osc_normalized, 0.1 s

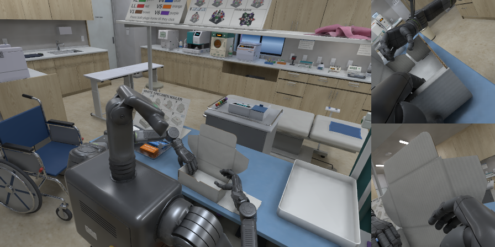R 498 -80 92, 19 94 -29, 87 -2 50, 46, tips 14 16 125, 21 76 126, 4 76 126, -12 77 122, -26 78 109. L 501 116 24, -3 -16 -99, 16 97 -17, 22, tips 16 -36 122, 21 -74 125, 4 -73 124, -12 -75 121, -27 -77 109. Base. Camera -287 -373 788, 75 48 -45, 56 -83 4

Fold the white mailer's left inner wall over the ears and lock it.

[0.001, 0.002, 0.001, -0.005, -0.005, -0.004, 0.03, 0.000, 0.006, -0.002, 0.000, 0.000, 0.000, 0.000, 0.000, 0.000, 0.000, 0.000, 0.000, -0.008, -0.001, -0.001, 0.000, 0.000, 0.000, 0.000, 0.000, 0.000, 0.77, 0.001, -0.007, -0.004, -0.003, 0.006, -0.001, 0.000, 0.000, 0.000, 0.000, 0.000, 0.000, 0.000, 0.000, 0.000, 0.000, 0.000, 0.000]
